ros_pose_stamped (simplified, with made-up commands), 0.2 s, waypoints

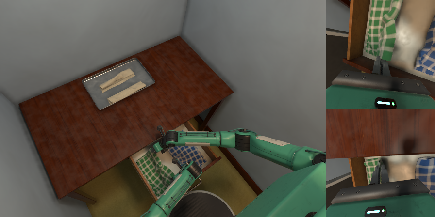R 601 79 776, 22 38 -90, 9 -92 -37, 5. L 387 85 776, 13 37 -92, 5 -93 -36, 3. Base. Camera 308 338 1996, 36 -34 -87, -56 -82 9
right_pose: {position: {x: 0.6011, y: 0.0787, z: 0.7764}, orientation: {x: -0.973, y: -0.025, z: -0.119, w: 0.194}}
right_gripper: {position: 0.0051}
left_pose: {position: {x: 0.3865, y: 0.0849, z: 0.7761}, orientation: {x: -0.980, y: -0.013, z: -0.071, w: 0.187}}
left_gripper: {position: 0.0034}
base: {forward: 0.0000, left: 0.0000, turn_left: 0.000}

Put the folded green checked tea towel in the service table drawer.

right_pose: {position: {x: 0.6014, y: 0.0742, z: 0.7722}, orientation: {x: -0.973, y: -0.025, z: -0.120, w: 0.195}}
right_gripper: {position: 0.0041}
left_pose: {position: {x: 0.3864, y: 0.0804, z: 0.7725}, orientation: {x: -0.979, y: -0.012, z: -0.066, w: 0.191}}
left_gripper: {position: 0.0000}
base: {forward: 0.0002, left: 0.0002, turn_left: 0.000}
